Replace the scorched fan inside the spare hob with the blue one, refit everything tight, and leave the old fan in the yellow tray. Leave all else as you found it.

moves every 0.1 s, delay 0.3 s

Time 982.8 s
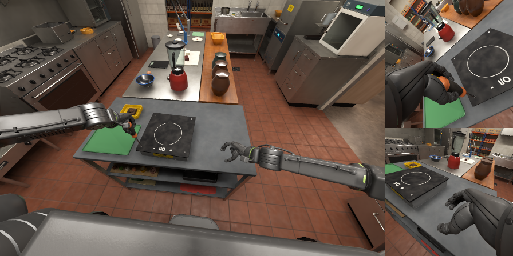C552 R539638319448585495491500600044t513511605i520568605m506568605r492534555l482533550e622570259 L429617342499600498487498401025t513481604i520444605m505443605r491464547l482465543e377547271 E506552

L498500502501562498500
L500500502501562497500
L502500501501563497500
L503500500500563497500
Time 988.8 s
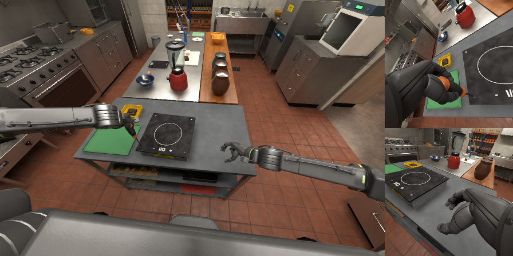C552 R539638319448585495491500600044t513511605i520568605m506568605r492534555l482533550e621571259 L429618343500600498521498402025t513481604i520444605m505442605r491464547l482465543e381542278 E506552

L497500501502562498500t501480494i499508498m500509497
L498500502502562498500
L499500502502562498500
L500500501501562498500
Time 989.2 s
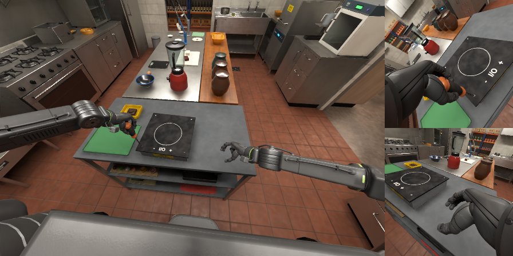C552 R539638319448585495491500600044t513511605i520568605m506568605r492534555l482533550e621571259 L429618342498600498454497411025t513481604i520445605m505443605r491464547l482465543e375550266 E506552

L502499501501563497500
L502499500500563497500
L502499500500563498500e526501546
L502500499499562498500e531497548
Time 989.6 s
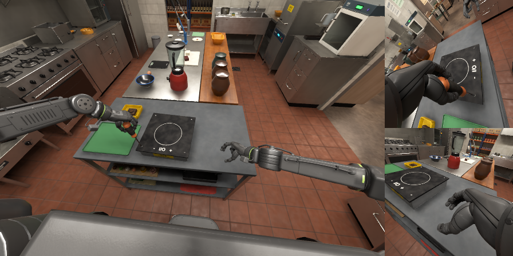C552 R539638319448585495491500600044t513511605i520568605m506568605r492534555l482533550e621571259 L428618343497600500408497460025t513481604i520445605m505443605r491464547l482465543e377550271 E506552

L502500499499557499500
L502500499499549499500e531491539
L502500499500534500500
L501499499500519500500
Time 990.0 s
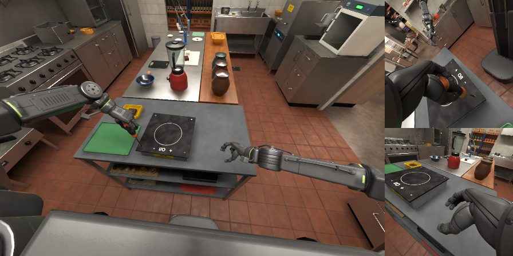C552 R539638319448585495491500600044t513511605i520568605m506568605r492534555l482533550e621570259 L428618343499600501404499527025t513481604i520444605m505443605r491464547l482465543e384550283 E506551

Le508496509
hold
hold
hold
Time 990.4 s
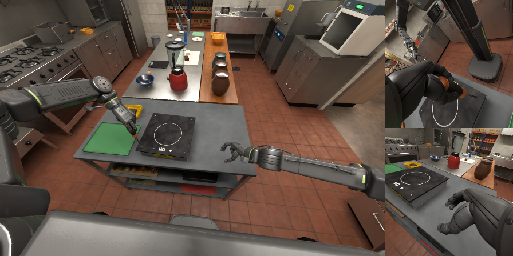C552 R539638318448585495491500600044t513511605i520568605m506568605r492534555l482533550e621570259 L428618343500600501420500559025t513481604i520444605m505442605r491464547l482465543e391548292 E506551

hold
L501496498500498500500
L500492498500495500500
L500492499500486500500
L500494499500474500500
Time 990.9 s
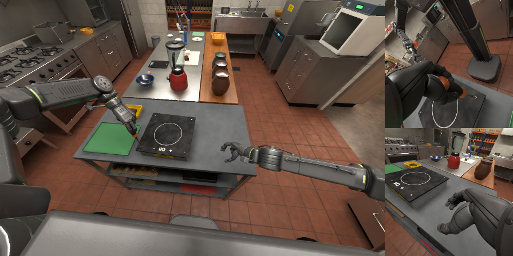C552 R539638318448585495491500600044t513511605i520568605m506568605r492534555l482533550e621570259 L428617343500600500420500560025t513481604i520444605m505442605r491464547l482465543e392547293 E506552

L501497499500457500500
L500498498500442500500
L500499498500432500500
L500499498501428499500
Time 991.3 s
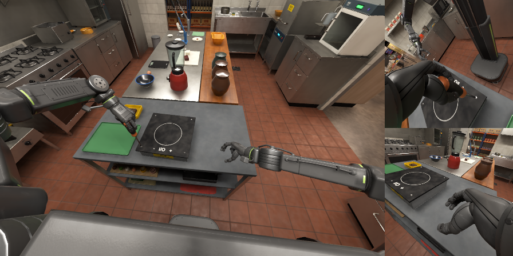C552 R539638318448585495491500600044t513511605i520568605m506568605r492534555l482533550e621570258 L428616343500600500411500545025t513481604i520444605m505442606r491464547l482465543e389547290 E506551

L501498498501429499500
L502497499502432498500
L504497499502434498500
Re500500500 L504497499502436498500e493510481
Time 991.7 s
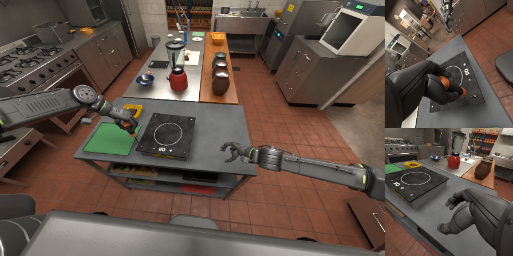C552 R539638318448585495491500600044t513511605i520568605m506568605r492534555l482533550e622570259 L428616343497600499403497474025t513481604i520444605m505442606r491464547l482465543e380548276 E506551

L504497500502435499500
L503497501502431499500
L502496502503428500500
L501496503504425500500
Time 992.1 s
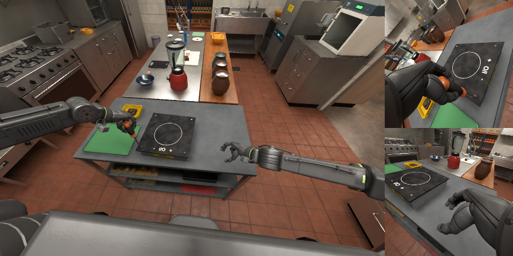C552 R539638319448585495491500600044t513511605i520568605m506568605r492534555l482533550e622570259 L428616342498600498445497416025t513481604i520444605m505442606r491464547l482465543e375550266 E506552

L501496502504429501500e522497546
L502498501503440501500e527485549
L502499500502450501500e533464551
L500498499501456502500e540448550
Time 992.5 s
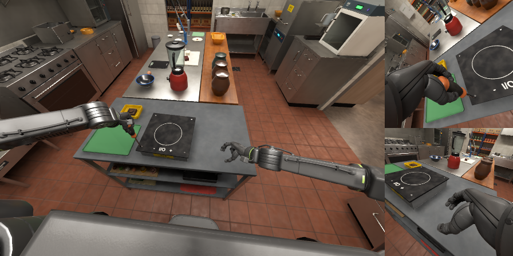C552 R539638319448585495491500600044t513511605i520568605m506568605r492534555l482533550e622571259 L429616343500600497520497402025t513481604i520444605m505442606r491464547l482465543e377551271 E506552

L497497499500458502500e544444545
L495496499500460503500e546450539
L496496499500469502500e536465527
L497496499500480502500
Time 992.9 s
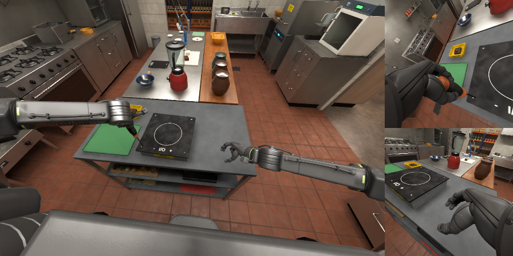C552 R539638318448585495491500600044t513511605i520568605m506568605r492534555l482533550e621571259 L430617343502600500569498428025t513481604i520444605m505442606r491464547l482465543e386544286 E506552

hold
hold
hold
hold
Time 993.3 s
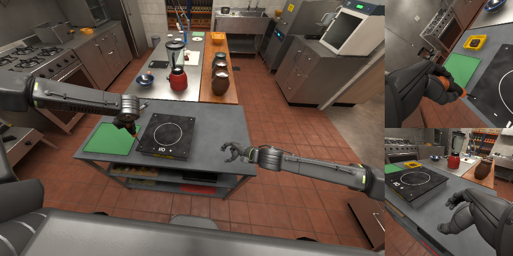C552 R539638318448585495491500600044t513511605i520568605m506568605r492534555l482533550e621571258 L429616343500600500588500453025t513481604i520444605m505442606r491464547l482465543e397531295 E506552

L499500499499501500500
hold
L499503498i499508498m500511496
L499505498
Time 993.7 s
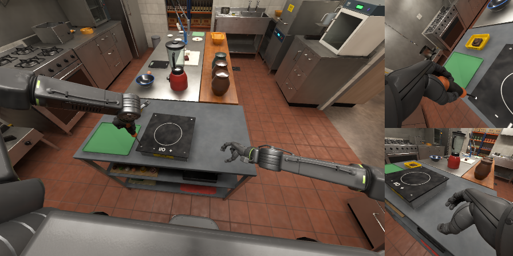C552 R539638318448585495491500600044t513511605i520568605m506568605r492534555l482533550e621571259 L429616343500600500589500455025t513481604i520444605m505442606r491464547l482465543e398530296 E506552

L499506498500504500500
L499505499500510500500
L499502499500521500500
L499501498500532500500
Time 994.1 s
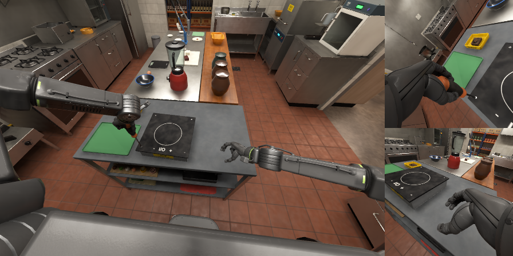C552 R539638318448585495491500600044t513511605i520568605m506568605r492534555l482533550e621571259 L429617343500600499589500454025t513481604i520444605m505442606r491464547l482465543e398531296 E506552

L499501497500544500500e467515468
L500501497500553499500e457529455
L500501497500559499500e454542445
L499501498501562500500e458544442
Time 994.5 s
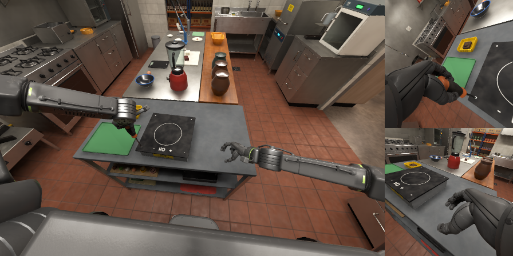C552 R539638318448585495491500600044t513511605i520568605m506568605r492534555l482533550e621571259 L428618343500600499575500434025t513481604i521444605m505442606r491464547l482465543e395532293 E506551

L498500499502562500500e468542447
L497501499501562500500
Re499501501 L497501499501562500500e486523467
L497501499501563499500
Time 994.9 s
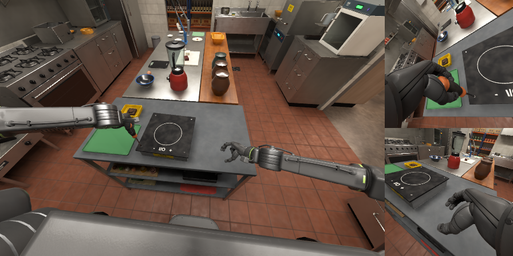C552 R539638319448585495491500600044t513511605i520568605m506568605r492534555l482533550e622571259 L429618343500600498521498402025t513481604i521444605m505442605r491464547l482465543e381542278 E506552

L497500500502562498500
L497500501502562498500
L498500502502562498500
L500500502501562498500
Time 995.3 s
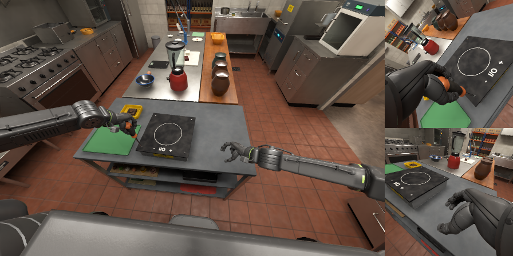C552 R539638319448585495491500600044t513511605i520568605m506568605r492534555l482533550e621571259 L429618342498600497454496412025t513481604i520444605m505443605r491464547l482465543e375550267 E506552

L502500501501563497500
L503500500500563497500
L502500500500563498500e526501545
L502500499500562498500e530497547
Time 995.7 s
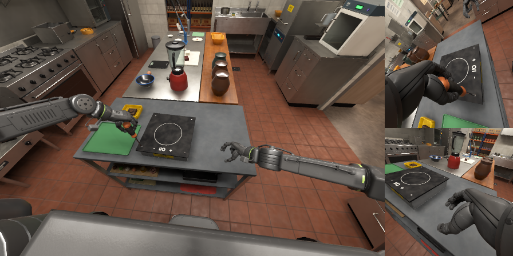C552 R539638319448585495491500600044t513511605i520568605m506568605r492534555l482533550e621571259 L428618343497600500408497460025t513481604i520444605m505443605r491464547l482465543e377550271 E506552

L502500499499557499500
L502500499499550499500e531492539
L501500499499534500500
hold
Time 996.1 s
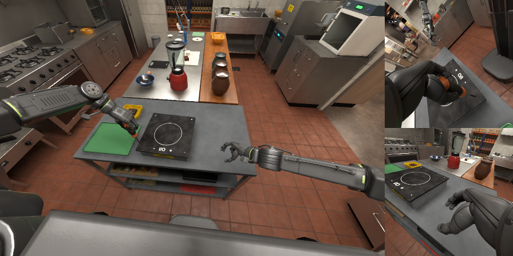C552 R539638319448585495491500600044t513511605i520568605m506568605r492534555l482533550e621571259 L428618343500600501404499527025t513481604i520444605m505443605r491464547l482465543e384551283 E506552

hold
Le505495505
L500500498500501500500
hold
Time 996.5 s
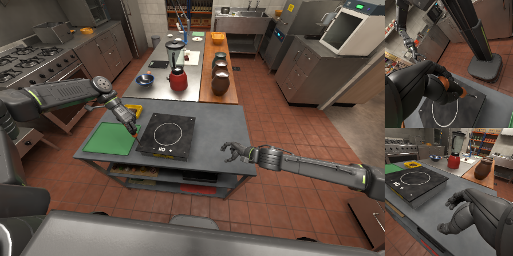C552 R539638318448585495491500600044t513511605i520568605m506568605r492534555l482533550e621571259 L428618343500600501420500560025t513481604i521444605m505443605r491464547l482465543e391548292 E506552

hold
hold
L500496499500498500500
L500492499500495500500
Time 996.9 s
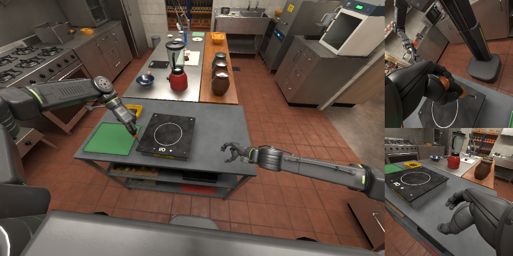C552 R539638318448585495491500600044t513511605i520568605m506568605r492534555l482533550e621571259 L428618343500600501420500561025t513481604i521444605m505442605r491464547l482465543e392547293 E506551

L500492499500486500500
L501494499500474500500
L501497499500457500500
L501498498500442500500
L500498498500432500500
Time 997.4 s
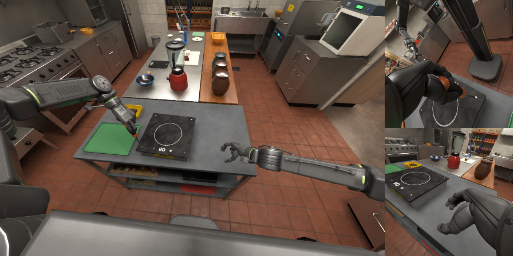C552 R539638318448585495491500600044t513511605i520568605m506568605r492534555l482533550e621571258 L428617342500600501417500556025t513481604i521444605m505442605r491464547l482465543e391547292 E506551

L500498498501428499500
L501498499501429499500
L502498499502432499500
L503497499502434498500e488510470
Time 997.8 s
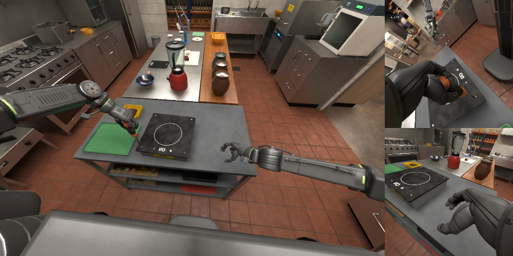C552 R539638318448585495491500600044t513511605i520568605m506568605r492534555l482533550e621571258 L428617342498600500400498504025t513481604i521444605m505442605r491464547l482465543e382548281 E506551

L504497499502436498500
L504497500502435498500
Re499500501 L503496501503431499500e503505508
L502496502503428500500
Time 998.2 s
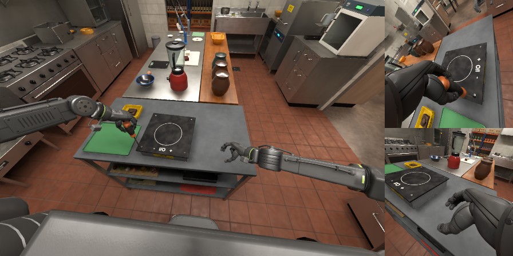C552 R539638319448585495491500600044t513511605i520568605m506568605r492534555l482533550e622571259 L428617342497600498425496434025t513481604i521444605m505442605r491464547l482465543e376549268 E506551

L501496502504425500500t502480494
L501497502504430501500
L502498501503440501500e526487548
L502499500501450501500e533467551
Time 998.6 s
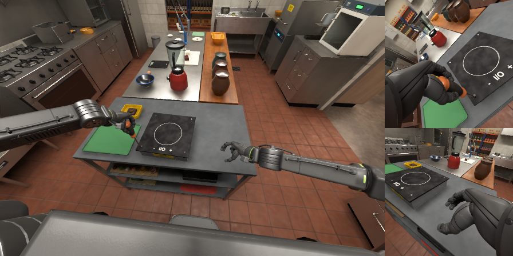C552 R539637319448585495491500600044t513511605i520568605m506568605r492534555l482533550e622570259 L429616342499600496489496401025t513481604i521444605m505442605r491464547l482465543e376551268 E506552

L501499499500457501500e537450548
L498498499500459502500e543446545
L496496499500460503500e545451539
L495496499500468503500e536464528
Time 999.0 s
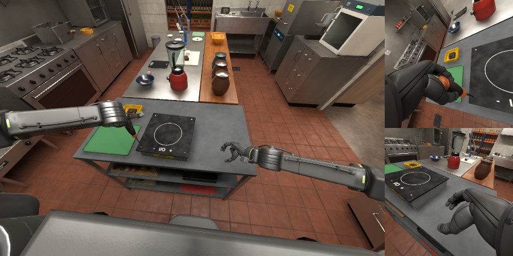C552 R539638318448585495491500600044t513511605i520568605m506568605r492534555l482533550e621571259 L430616343501600499556498417025t513481604i521444605m505442606r491464547l482465543e383548281 E506551

L496496499500480502500e526478518
Le514489509
hold
L499499499
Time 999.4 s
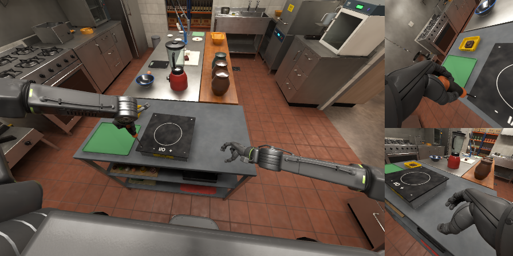C552 R539638318448585495491500600044t513511605i520568605m506568605r492534555l482533550e621571259 L429616343501600500585499447025t513481604i521444605m505442606r491464547l482465543e395533294 E506552

hold
hold
hold
L500500498500499500500
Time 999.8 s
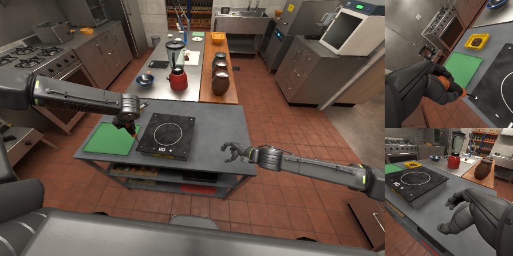C552 R539638318448585495491500600044t513511605i520568605m506568605r492534555l482533550e621571259 L429616343500600500589500454025t513481604i521444605m505442606r491464547l482465543e398530295 E506552

L500502498
L500504498
L500505498500502500500
L500505499500507500500
L500504498500517500500
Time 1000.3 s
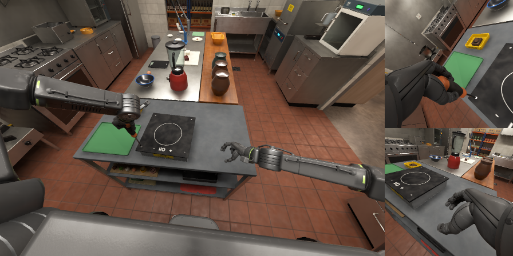C552 R539638318448585495491500600044t513511605i520568605m506568605r492534555l482533550e621571259 L429616343500600499589500455025t513481604i521444605m505442606r491464547l482465543e398530296 E506551

L499502498501528500500
L499501498501540500500e471511473
L499501498500550499500e460524460
L499501498500557499500e454537448
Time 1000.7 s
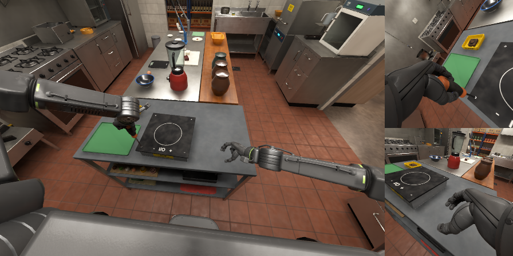C552 R539638318448585495491500600044t513511605i520568605m506568605r492534555l482533550e621571259 L429618343500600499584500446025t513481604i521444605m505442606r491464547l482465543e397531295 E506551

L499501498500560500500e455545442
L498500498501562500500e464543444
L498501498501562500500e472536450
L497501499501563499500
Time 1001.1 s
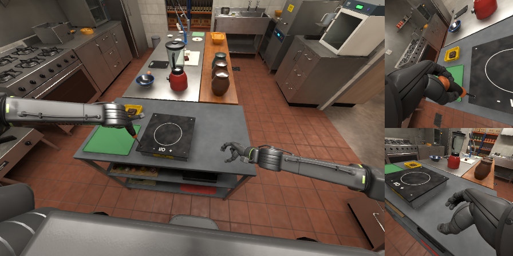C552 R539638318448585495491500600044t513511605i520568605m506568605r492534555l482533550e621571259 L429618343500600498544498410025t514481604i521444605m505442605r491464547l482465543e386537285 E506551

L497501499502562499500e490516476
L497500500502562499500
L497500502502562498500
L498500502502562498500
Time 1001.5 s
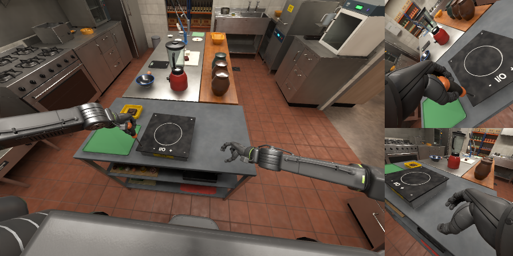C552 R539638319448585495491500600044t513511605i520568605m506568605r492534555l482533550e621571259 L429618342499600497477497403025t514481604i521444605m505443605r491464547l482465543e376549269 E506551

L500500502502562498500
L501500501501563497500
L502500501500563497500
L502500500500563498500
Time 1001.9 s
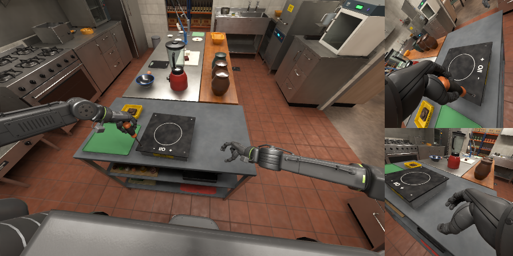C552 R539638319448585495491500600044t513511605i520568605m506568605r492534555l482533550e621571259 L428618343498600499421497439025t514481604i521444605m505443605r491464547l482465543e376550268 E506552

L503500500500563498500
L502500499500559498500e530500544
L502500499499554499500e532494542
L501500499499540499500t500480494e527491533
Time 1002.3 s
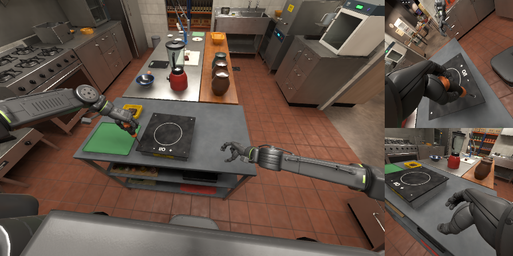C552 R539638319448585495491500600044t513511605i520568605m506568605r492534555l482533550e621570259 L428618343499600500400499503025t514481604i521444605m505443605r491464547l482465543e381550279 E506552

L501500499500525500500
hold
hold
L499500498
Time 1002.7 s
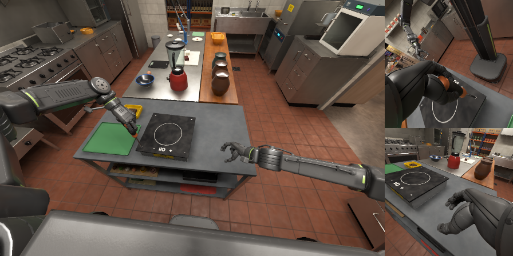C552 R539638318448585495491500600044t513511605i520568605m506568605r492534555l482533550e621571259 L428618343500600500416500555025t514481604i521444605m505443605r491464547l482465543e390549291 E506551

hold
hold
L501497499500499500500
L501493499500497500500
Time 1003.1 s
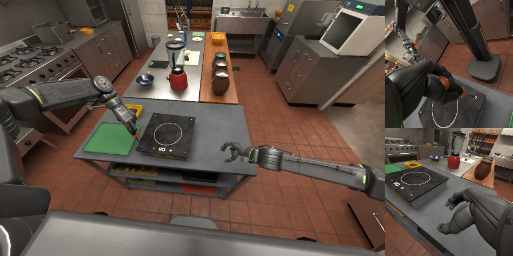C552 R539638318448585495491500600044t513511605i520568605m506568605r492534555l482533550e622570259 L428618343500600500420500560025t513481604i521444605m505442605r491464547l482465543e392548293 E506552

L500492499500489500500
L500493499500479500500e490496488
L500496498500464500500
L501498498500448500500
L500499498500436500500
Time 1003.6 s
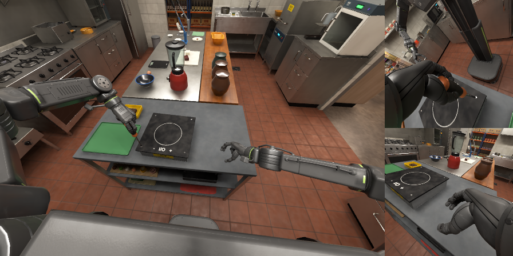C552 R539638318448585495491500600044t513511605i520568605m506568605r492534555l482533550e621570258 L429616343500600500418500557025t513481604i521444605m505442606r491464547l482465543e391547292 E506551

L500499499500429499500
L500498499501428499500
L502497499501430499500
Re499500501 L503497499502433499500e486509466
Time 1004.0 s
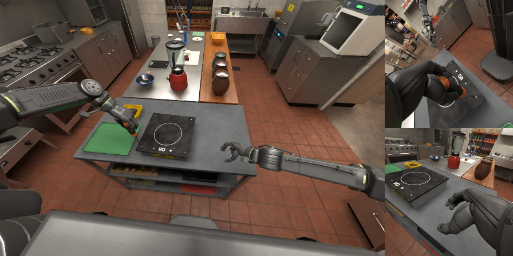C552 R539638318448585495491500600044t513511605i520568605m506568605r492534555l482533550e622570258 L428616343498600500401498512025t513481604i521444605m505442606r491464547l482465543e383547282 E506551

L504497499502435498500
L504497499503436498500
Re500499501 L503497500503433499500e500506501
L502496501503429499500
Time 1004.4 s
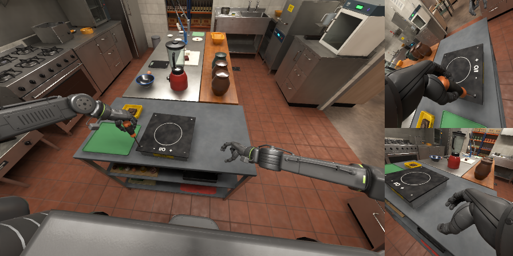C552 R539638318448585495491500600044t513511605i520568605m506568605r492534555l482533550e622571259 L428617343497600498421496438025t513481604i521444605m505442606r491464547l482465543e376549269 E506552

L502496503503426500500
L501496503504427500500
Re500499501 L502497502503436501500e524492549
L503498500502446501500e529472550
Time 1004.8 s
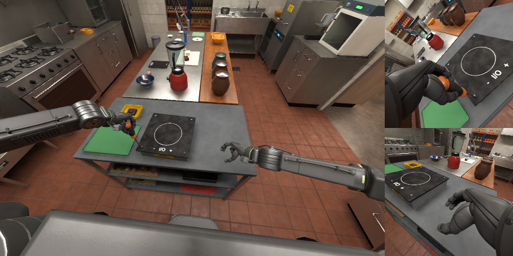C552 R539638319448585495491500600044t513511605i520568605m506568605r492534555l482533550e622571259 L429617342499600497482496402025t513481604i521444605m505442606r491464547l482465543e376551267 E506551

L501499499501454501500e538453551
L498497499500457502500e542445547
L495496499500459503500e546448542
L495495499500464503500e541459533
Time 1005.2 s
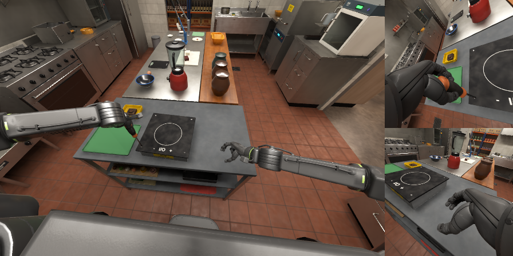C552 R539638318448585495491500600044t513511605i520568605m506568605r492534555l482533550e621570259 L430617343502600499552498415025t513481604i521444605m505442606r491464547l482465543e382549280 E506552

L496496499500476502500e529474521
hold
hold
hold
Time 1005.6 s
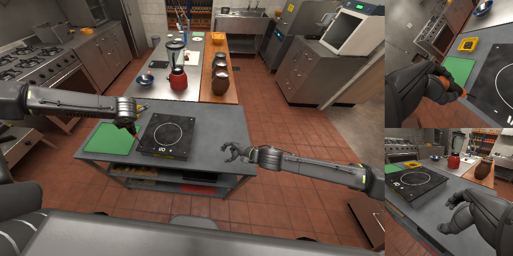C552 R539638318448585495491500600044t513511605i520568605m506568605r492534555l482533550e621570259 L429616343501600500584499445025t513481604i521444605m505442606r491464547l482465543e394534293 E506552

hold
hold
L500500498499500501500
hold
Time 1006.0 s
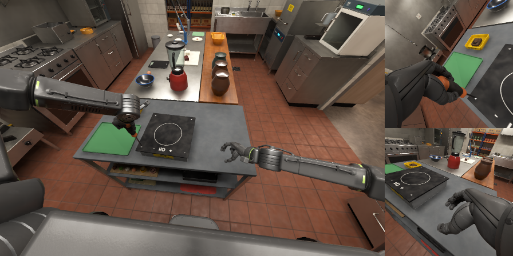C552 R539638318448585495491500600044t513511605i520568605m506568605r492534555l482533550e621570259 L429616343500600500589500455025t513481604i521444605m505442606r491464547l482465543e398530295 E506551

L500503498
L500505498
L500506498500504500500
L500504498500510500500
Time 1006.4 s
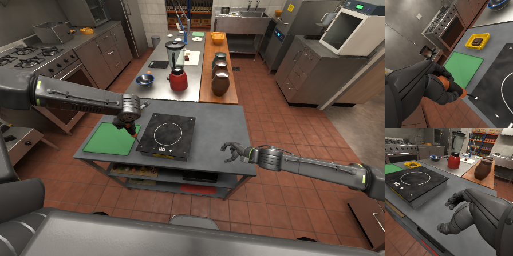C552 R539638318448585495491500600044t513511605i520568605m506568605r492534555l482533550e621570259 L429616343500600499589500455025t513481604i521444605m505442606r491464547l482465543e398530296 E506551

L499502498500521500500
L499501498500532500500
L499501498500545500500e467515468
L499501498500553499500e457529455
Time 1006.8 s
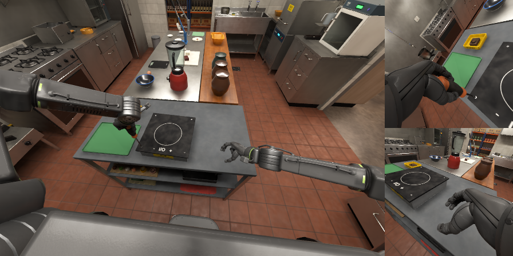C552 R539638318448585495491500600044t513511605i520568605m506568605r492534555l482533550e621570259 L429618343499600499586500449025t513481604i521444605m505442606r491464547l482465543e398531296 E506551

L499501498500559499500e452540444
L498501498501561500500e457545441
L498501498502562500500e466541444
L497501499501562500500e476534454
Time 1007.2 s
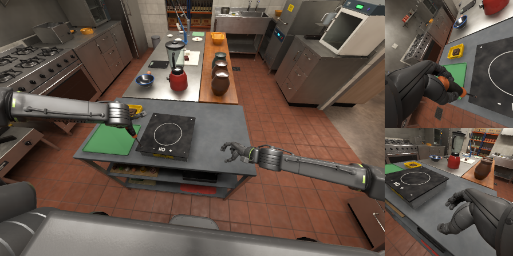C552 R539638318448585495491500600044t513511605i520568605m506568605r492534555l482533550e621570259 L429618343500600498553499415025t513481604i521444605m505442605r491464547l482465543e389535287 E506552

L497501499501562500500
L497501500501562499500
L497500501501562498500
L498500502502562498500
